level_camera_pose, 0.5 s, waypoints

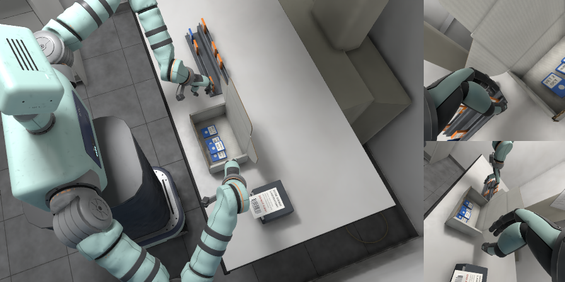R 58 965 273, 14 99 5, 1 -6 100, 26, tips 13 20 104, 18 59 106, 4 59 105. L -44 1078 629, -3 100 0, -94 -3 -34, 27, tips 13 -20 104, 17 -59 105, 3 -59 105. Base. Camera 1217, -1 93 37, 100 1 0
R515741318514599505501494600026t500500500i500500500m500500500 L489769407497600500406497466027t500500500i500500500m500500500 B500500500

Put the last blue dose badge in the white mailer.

R514741318514599505501495600026 L480770455499600501406500466027t500501500m500500499
